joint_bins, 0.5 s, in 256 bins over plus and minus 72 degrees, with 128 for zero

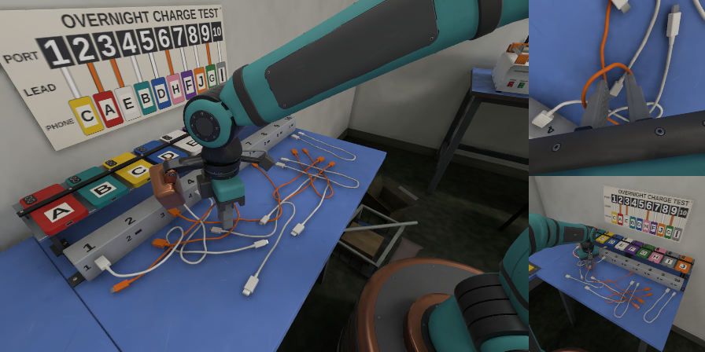R joints 13 2 117 3 58 -43, 631 -117 36, 6 4 -100, -48 87 0, 21. Camera 526 227 403, 4 -80 -59, -100 -4 -2

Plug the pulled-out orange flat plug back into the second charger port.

128 125 122 128 137 128 48
